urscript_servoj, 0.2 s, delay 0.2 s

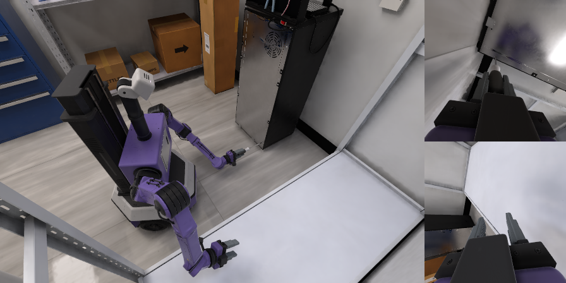R joints 145 25 -45 123 -100 75 57, 440 -445 304, 81 31 -50, -21 -64 -74, 47. L joints 21 24 121 73 -86 84 12, 596 241 110, 89 46 -5, -6 23 97, 29. Torso joints 108. Base. Camera 354 -671 1312, 2 65 -76, 100 -6 -3
servoj([2.5373, 0.4396, -0.7810, 2.1506, -1.7440, 1.3174, 0.9955]) # right
rq_move(128) # right
servoj([0.3649, 0.4115, 2.1131, 1.2740, -1.5054, 1.4692, 0.2045]) # left
rq_move(175) # left
set_torso([0.108])
set_base([0.000, 0.000, 0.0000])

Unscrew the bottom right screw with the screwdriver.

servoj([2.5361, 0.4411, -0.7802, 2.1500, -1.7435, 1.3173, 0.9942]) # right
servoj([0.3759, 0.4110, 2.0967, 1.2600, -1.5110, 1.4800, -0.7764]) # left
rq_move(202) # left
set_base([0.000, 0.000, 0.0001])
